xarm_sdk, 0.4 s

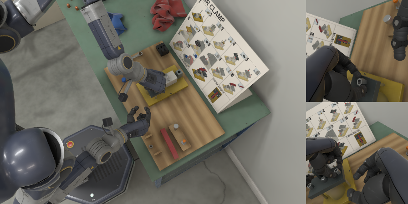R 373 -89 139, 50 73 -47, 82 -57 0, 10, tips 15 29 124, 15 64 125, 6 43 74, -10 40 66, -21 39 59. L 466 -38 119, 14 15 -98, -73 69 0, 7, tips 16 -32 124, 16 -62 125, 7 -45 63, -10 -42 56, -22 -42 51. Base. Camera 267 -411 1049, 16 33 -93, 88 -48 -2
right.set_servo_cartesian([372.5, -88.7, 138.6, -180.0, -61.8, 55.6])
right.set_gripper_position(85)
right.move_thumb(14.9, 29.1, 124.0)
right.move_index(15.0, 64.2, 125.3)
right.move_middle(6.3, 43.3, 74.0)
right.move_ring(-9.5, 40.3, 65.9)
right.move_little(-21.0, 39.2, 59.4)
left.set_servo_cartesian([466.4, -38.4, 119.2, 179.9, 12.2, -133.5])
left.set_gripper_position(60)
left.move_thumb(15.8, -31.7, 124.3)
left.move_index(15.8, -62.1, 125.0)
left.move_middle(6.6, -44.9, 62.8)
left.move_ring(-10.5, -42.4, 55.9)
left.move_little(-21.9, -41.8, 51.2)
base.move(0.0, 0.0, 0.0)

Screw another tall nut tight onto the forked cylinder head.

right.set_servo_cartesian([372.8, -88.9, 138.8, -179.9, -61.8, 55.5])
right.set_gripper_position(86)
right.move_thumb(15.1, 30.0, 124.0)
right.move_index(15.5, 64.0, 125.2)
right.move_middle(6.2, 43.2, 74.0)
right.move_ring(-9.6, 40.3, 65.4)
right.move_little(-20.8, 39.1, 59.4)
left.set_servo_cartesian([465.9, -38.6, 118.8, 179.6, 12.3, -88.0])
left.move_thumb(15.8, -30.7, 124.3)
left.move_index(14.8, -62.6, 125.1)
left.move_middle(6.6, -43.9, 70.0)
left.move_ring(-9.5, -41.4, 59.9)
left.move_little(-22.0, -40.8, 54.3)
